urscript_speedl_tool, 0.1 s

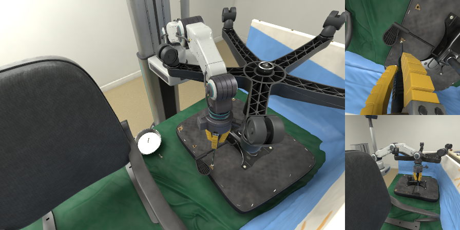R 112 543 349, 2 100 -6, 31 5 95, 16. Camera 1549, -6 74 67, 100 9 0

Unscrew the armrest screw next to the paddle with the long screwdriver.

speedl(in_tool([0.000, 0.001, 0.004, -0.04, -0.01, -1.66]), a=5)
rq_move(244)
